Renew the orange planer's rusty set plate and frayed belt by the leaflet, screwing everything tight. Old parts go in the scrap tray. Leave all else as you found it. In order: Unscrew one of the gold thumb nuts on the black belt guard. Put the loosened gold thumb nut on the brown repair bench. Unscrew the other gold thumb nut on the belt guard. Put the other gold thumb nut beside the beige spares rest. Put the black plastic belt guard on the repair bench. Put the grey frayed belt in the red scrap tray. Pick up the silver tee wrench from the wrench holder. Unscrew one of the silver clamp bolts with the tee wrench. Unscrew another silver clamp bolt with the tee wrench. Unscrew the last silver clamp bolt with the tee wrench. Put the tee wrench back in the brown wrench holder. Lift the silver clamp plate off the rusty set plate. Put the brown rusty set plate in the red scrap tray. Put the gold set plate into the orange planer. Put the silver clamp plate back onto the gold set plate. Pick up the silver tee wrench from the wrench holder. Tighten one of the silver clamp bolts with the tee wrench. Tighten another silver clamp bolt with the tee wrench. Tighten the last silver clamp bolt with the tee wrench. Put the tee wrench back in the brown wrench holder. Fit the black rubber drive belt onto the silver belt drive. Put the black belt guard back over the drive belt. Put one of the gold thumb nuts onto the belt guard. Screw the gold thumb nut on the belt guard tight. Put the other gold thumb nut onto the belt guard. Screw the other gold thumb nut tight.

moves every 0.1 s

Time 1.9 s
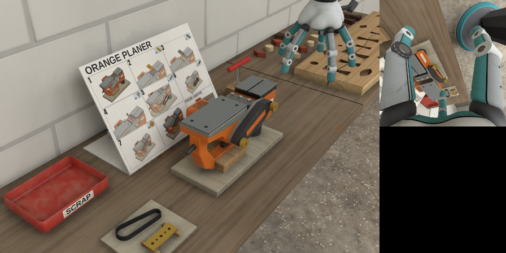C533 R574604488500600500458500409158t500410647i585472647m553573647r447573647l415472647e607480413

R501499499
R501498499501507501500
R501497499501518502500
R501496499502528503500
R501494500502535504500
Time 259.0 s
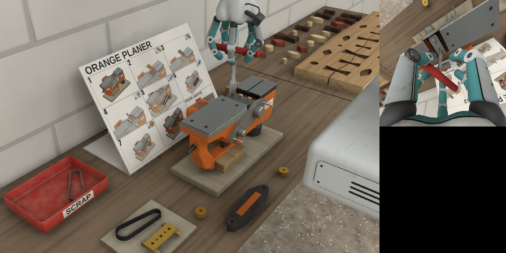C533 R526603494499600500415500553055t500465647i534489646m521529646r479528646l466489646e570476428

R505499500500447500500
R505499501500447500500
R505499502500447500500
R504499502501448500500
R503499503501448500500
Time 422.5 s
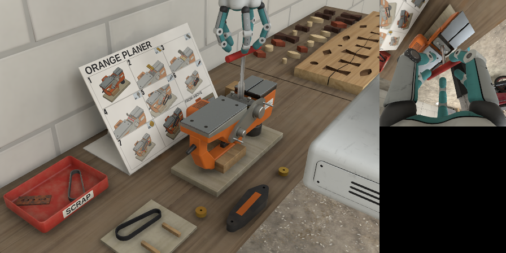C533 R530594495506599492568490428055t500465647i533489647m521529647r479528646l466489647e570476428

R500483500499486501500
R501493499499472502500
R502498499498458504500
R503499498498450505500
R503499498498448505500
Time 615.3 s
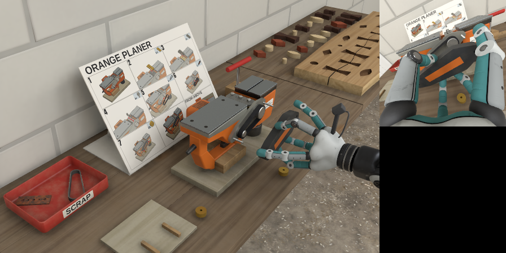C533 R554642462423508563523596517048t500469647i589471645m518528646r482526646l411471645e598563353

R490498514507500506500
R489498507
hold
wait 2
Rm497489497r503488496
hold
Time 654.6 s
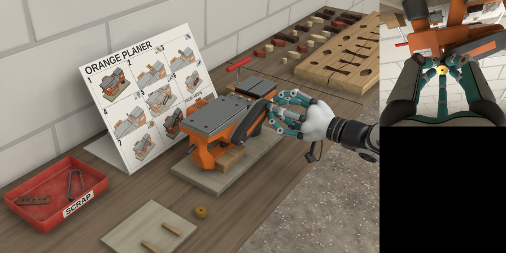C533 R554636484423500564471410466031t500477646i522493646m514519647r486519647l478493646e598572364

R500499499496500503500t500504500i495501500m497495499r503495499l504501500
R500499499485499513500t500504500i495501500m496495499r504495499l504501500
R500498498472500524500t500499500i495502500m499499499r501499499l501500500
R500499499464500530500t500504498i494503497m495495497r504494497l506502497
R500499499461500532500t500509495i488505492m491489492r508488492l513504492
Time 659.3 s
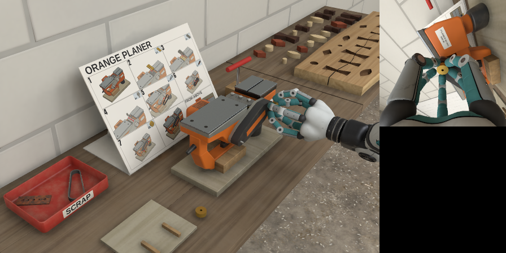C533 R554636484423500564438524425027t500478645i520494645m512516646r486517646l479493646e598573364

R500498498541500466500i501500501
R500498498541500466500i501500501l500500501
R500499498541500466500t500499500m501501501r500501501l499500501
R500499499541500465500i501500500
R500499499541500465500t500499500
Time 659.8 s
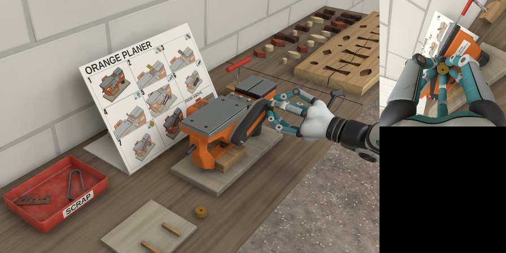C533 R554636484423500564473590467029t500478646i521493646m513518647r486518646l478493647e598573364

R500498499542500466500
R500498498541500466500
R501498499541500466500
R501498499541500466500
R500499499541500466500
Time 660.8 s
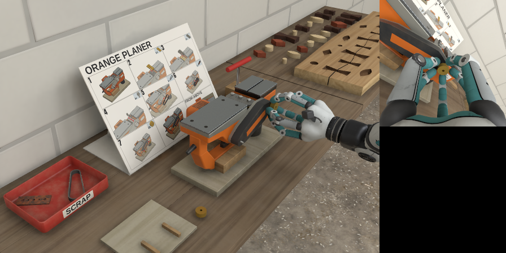C533 R554636484423500564564494577030t500477646i522493646m514519647r486519647l478493647e598572364

R501498498541500466500
R501499498541500465500
R500498498541500465500
R500498499541500466500
R500498499541500466500
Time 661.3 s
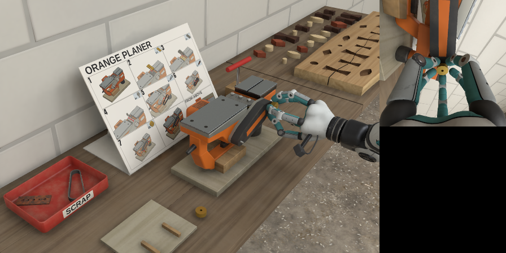C533 R554636484423500564532413538030t500477646i522493646m514519647r486519647l478493647e598572364

R500499499539500468500
R500499498535500471500
R500499498522500481500
hold
hold
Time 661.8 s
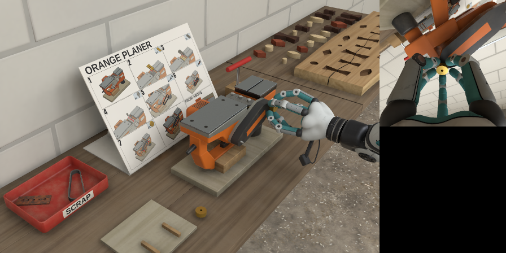C533 R554636484423500564492401491030t500477646i522493646m514519647r486519647l478493647e598572364

R500498499500500500500
Rt500501500i499500500m499498500r501499500l501500500
R500498499500500501500t500504500i496501500m497495500r503496500l505501500
R501499499499500502500m496495500r504496500
R501499499498500502500t500505500i496501500m496495499r504495499l505502499
R500499498497500502500t500499500i496501500r501499499l500500499
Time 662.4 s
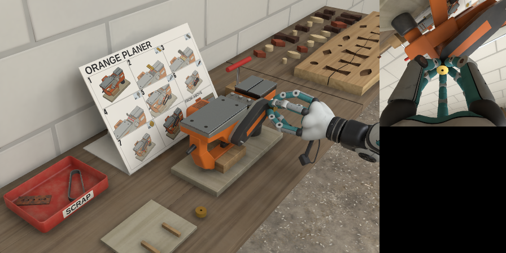C533 R554636484423500564495400493022t500480647i519494647m511515648r489516647l481494647e598573364

R500499498487500511500t500501500i499500500r501498499l502501499
R500499499474500522500t500509495i489504494m491489493r508488493l514504493
R500499499465500529500t500518490i479507486m485480484r515478484l525507485
R500499498461500533500t500523485i471510478m480474476r519472476l532509477
R500499498459500535500i472509480
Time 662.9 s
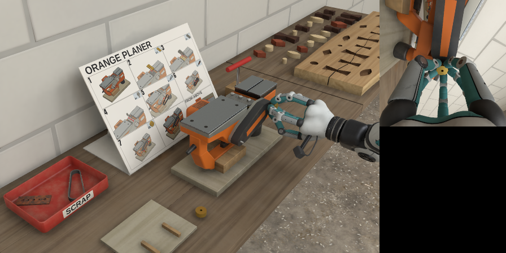C533 R554636485423500564538419545019t500482646i516495645m511513646r491515646l482495646e598572364

R501499498459499535500i473509480m480475477r517472477l531509478
R501499498459499535500r516472477
R501499498458500535500t500521487m479476477r515471477l531508478
R501499497458500535500
R500499497459500535500
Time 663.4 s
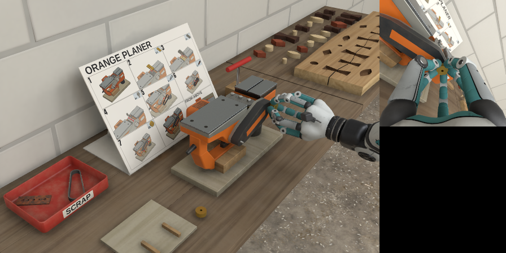C533 R554636485423500564564506577019t500482646i516495645m510513646r491515646l482495646e598572364

R500499497459500535500
R500499497459499535500
R500499497459499535500
R500499497459500535500
R500499497459500535500
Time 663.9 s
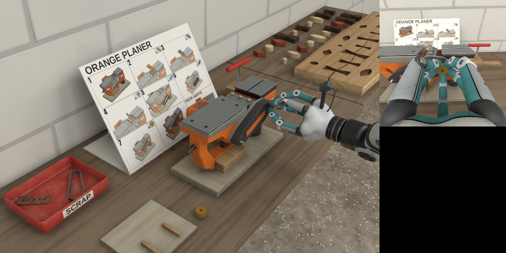C533 R554636485423500564537582544019t500482646i516496645m510513646r490515646l483494646e598573364

R500498497459500535500
R500498497459500535500i473506480l530511478
R500498497459500535500
R500498497462500533500
R500498497465500530500i473508480m478476477r514471477l530508478
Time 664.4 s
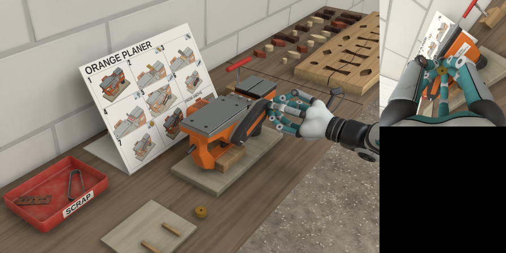C533 R554636485423500564472590466019t500482646i515491645m513510646r495516646l482498646e598573364

R500498497469500526500i475512481m476479478r510469478l532504479
R501498497472500524500t500522486i476515481m474482478l532500478
R501498497473500523500i476517481m472483478r508468478l532498479
R501498497473500523500i477518481l533497479
R501498497473500523500m471484479l533496479
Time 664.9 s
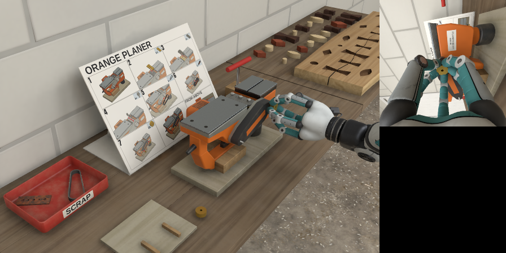C533 R554636485423500564442543430018t500482646i515490645m514509646r493515646l482499646e598573364

R501498497473500523500
R501498498472500523500i477519480m470484478l533495478
R501498498473500523500
R501498498483500515500i478520480m469485478r508468477l534493478
R501498498493500506500
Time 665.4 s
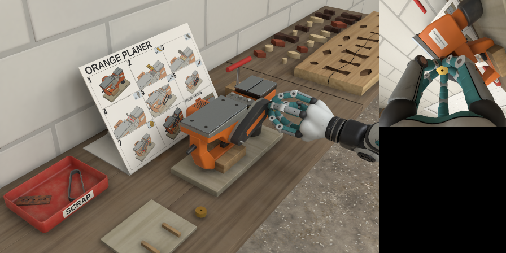C533 R554636485423500564436493423018t500482646i515490645m514509646r493515646l482498646e598573364

Rt501522486i478522480m468486477l534491477
Rt501522486l535490477
Rt501518489i480518484m472488482r509473482l530493481
Rt500507497i492506496m491494495r504490495l512499495
Rt500499500i500499500m501500500r501500500l500501500
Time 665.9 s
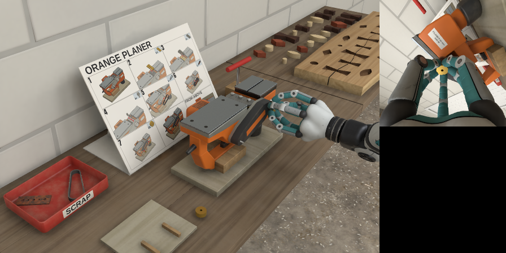C533 R554636485423500564436492423020t500481646i515490646m515509646r492515646l482498646e598573364

R501498498r500501500l500501500
Ri500500499m500501499l500500499
Rt500500499i500501499m499501499r499500499l500499499
Rt500498499i502500499m500502499r498501499l498498499
Rt500493500i507500500m502508500r494505500l494496500
Rt500493500i509501500m503511500r493506500l493494500
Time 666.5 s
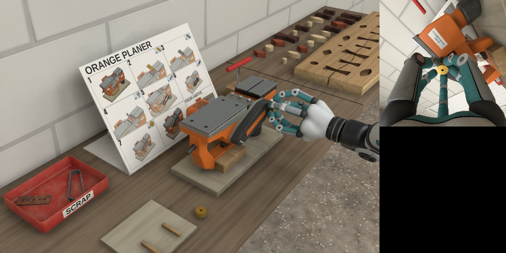C533 R554636484423500564436491423031t500475646i520489645m517515646r489519646l477496646e598573364

Rt500496501i507502501m501509501r494504501l495496501
Rm499505501l498497501
hold
hold
R504499496
R508499492
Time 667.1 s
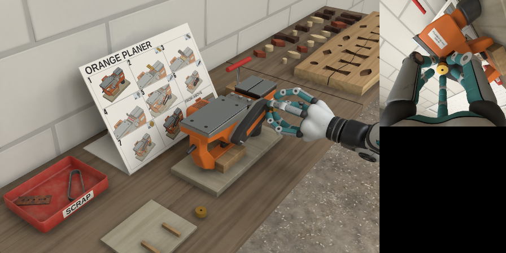C533 R554636484423500564436491423038t500473647i526491646m516522647r484522647l474492647e598572364

R514498487
R519498483
R517499484
R512498489
R506499494
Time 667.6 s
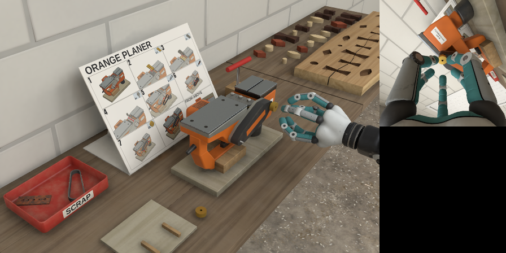C533 R562636478423500564436491423038t500473647i526491646m516522647r484522647l474492647e601569361

hold
R500499499
hold
R500498499501500500500
R498499497507500493500
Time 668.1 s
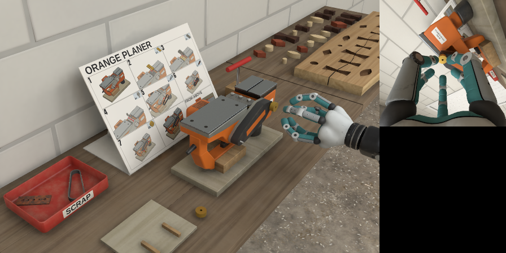C533 R563636477423500564436492423038t500473647i526491646m516522647r484522647l474492647e601569360

R497500495515500484500
R495499492523500474500
R494499491530499467500
R493500490534497462500
R493500490536496460500
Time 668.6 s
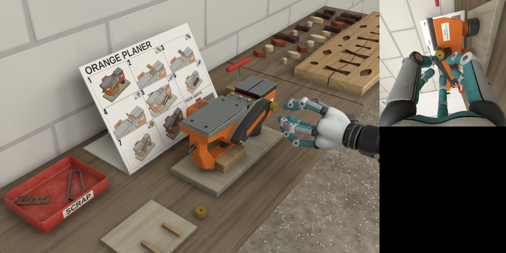C533 R560636474424507564445546430038t500473647i526491646m516522647r484522647l474492647e600565356

R493501489537495459500
R492500489537494459500
R492500490536492459500
R493500490535491458500
R493501490535489458500
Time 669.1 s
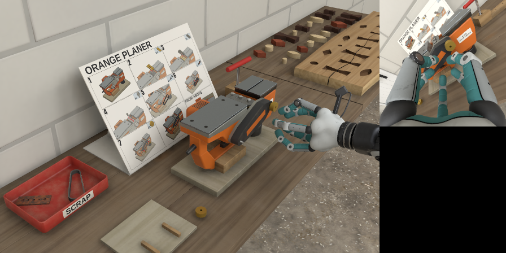C533 R556638469427522565518598487038t500473647i526491646m516522647r484522647l474492647e597560349

R492500490535488459500
R492501490534486459500
R493500490533485459500
R493501489533484459500
R493500489533482459500
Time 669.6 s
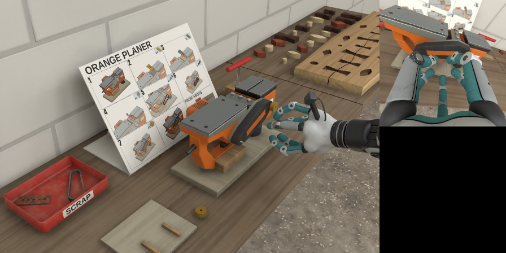C533 R552639464432534565572547551038t500473647i526491646m516522647r484522647l474492647e594556342

R493500490532481459500
R493501491531480460500
R492501490530478460500
R492501490530477460500
R492500490530476460500
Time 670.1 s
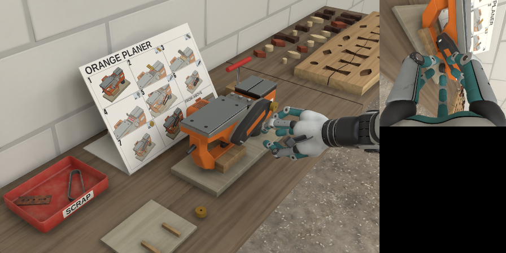C533 R548640459437546563546458578038t500473647i526491646m516522647r484522647l474492647e592553336

R493500490529475460500
R493501490528473461500
R493501490527472461500
R492501490526471461500
R491501489525470462500
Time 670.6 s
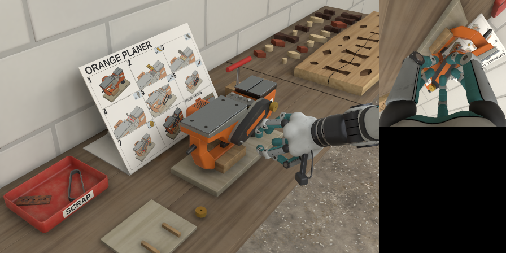C533 R544641454444557560463418544038t500473647i526491646m516522647r484522647l474492647e590551331

R490501489523468462500
R488502488520468462500
R485502487515470465500
R482502486510473469500
R480502485505477474500
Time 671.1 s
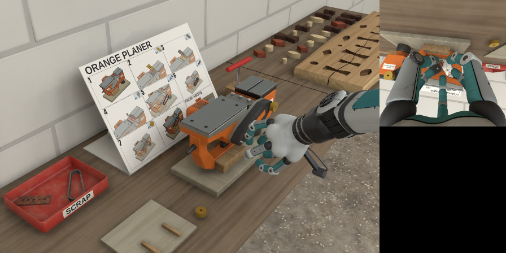C533 R537643447455572552411457483038t500473647i526491646m516522647r484522647l474492647e587550327

R478504485499482478500
R476504485494486481500
R470505482487493483500
R464506480482500484500
R459507478478505484500
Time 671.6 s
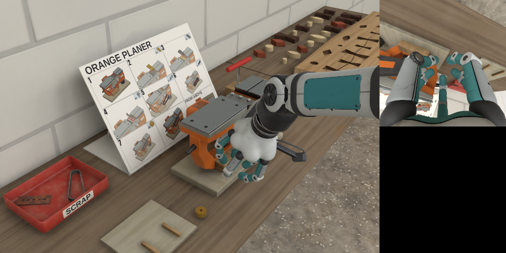C533 R522646437474591531407484468038t500473647i526491646m516522647r484522647l474492647e579552332

R457508478477508484500
R461516479479508485500
R467525482483507487500
R481526489490504492500
R493521496
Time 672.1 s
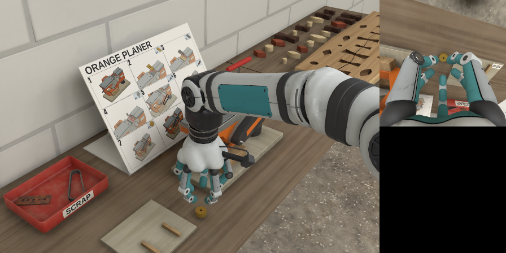C533 R504657427500600501402501483038t500473647i526491646m516522647r484522647l474492647e561566346

R501511499
hold
hold
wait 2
R501499500
R501499501
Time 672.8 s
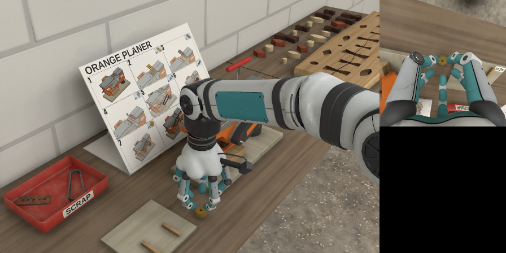C533 R504660427500600501402500483038t500473647i526491646m516522647r484522647l474492647e561566347

hold
hold
hold
R501506499499500500500
R501513499
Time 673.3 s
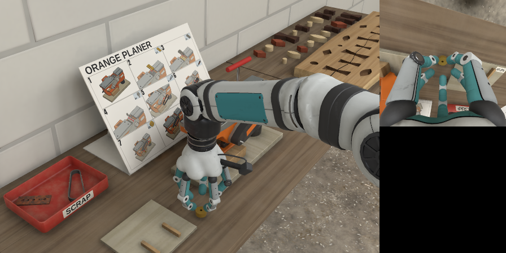C533 R504662427500600500402500483038t500473647i526491646m516522647r484522647l474492647e561567348

R500518500
R500518500
R501516499
R501512499
R501506499
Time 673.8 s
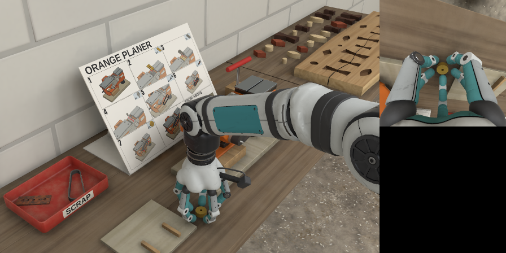C533 R504670427500600500402500483038t500473647i526491646m516522647r484522647l474492647e559569350

hold
hold
Rt500502500i499501500m498499500r501498500l502500500
Rt500505500i496502501m496496500r503496500l505501500
Rt500505500i496502500r503495500
Rt500505500i495502500m497495500r503495500l505502500
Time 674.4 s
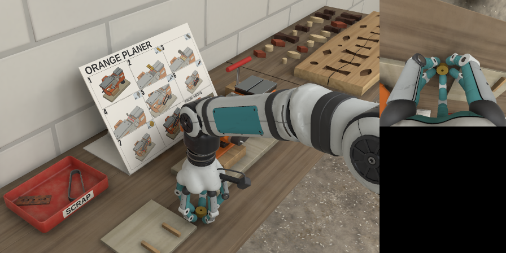C533 R504670427500600500402500483029t500478647i523493647m513518647r487518647l478493647e559569350

Rt500505500i495502500m497495500r503495500l505502500
Rt500505500i495501500m497495500r504495500l505502500
Rt500505500i495501500m496495500r504495500l506502500
Rt500500499i494502499m499499499r501499499l501500499
Rt500506496i493502496m495493495r505493495l508502495
